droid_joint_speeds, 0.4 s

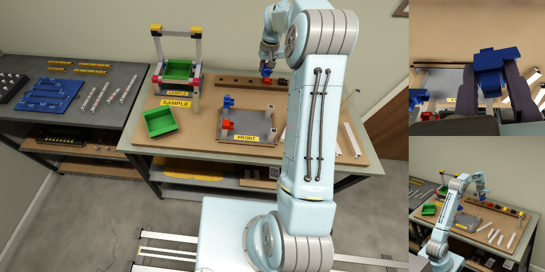R joints -3 44 -2 71 -20 77 -35, 679 22 170, 0 0 -100, 24 -97 0, 25. Torso joints 535. Base. Camera 10 192 659, 54 6 -84, 10 -99 0

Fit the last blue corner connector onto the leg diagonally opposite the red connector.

[-0.11, -0.15, -0.24, 0.27, 0.21, -0.13, 0.62, 0.76, 0.000, 0.000, 0.000, 0.000]
